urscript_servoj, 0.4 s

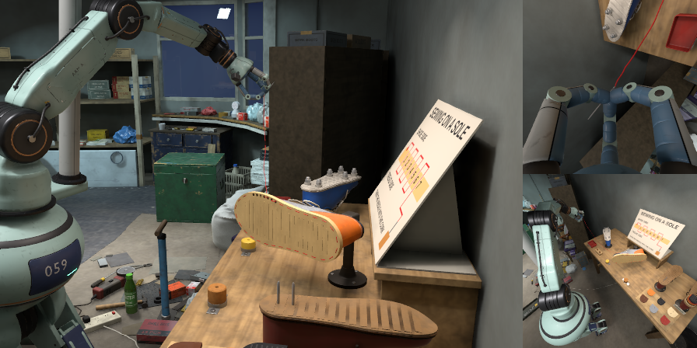R joints -79 39 63 -55 52 -59, 289 692 405, 65 37 -66, -75 43 -50, 0, tips 0 -7 132, 7 4 132, -5 3 133. Torso joints 278. Base. Camera 875 -725 505, -38 89 -23, 92 39 0
servoj([-1.3725, 0.6769, 1.0997, -0.9635, 0.9073, -1.0307])
rq_move(255)
set_thumb([0.000, -0.007, 0.132])
set_index([0.007, 0.004, 0.132])
set_middle([-0.005, 0.003, 0.133])
set_torso([0.278])
set_base([0.000, 0.000, 0.0000])

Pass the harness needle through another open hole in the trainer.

servoj([-1.2544, 0.5380, 1.2740, -0.8508, 0.9311, -0.5928])
rq_move(254)
set_thumb([0.000, -0.004, 0.130])
set_index([0.002, 0.001, 0.129])
set_middle([0.000, 0.000, 0.129])
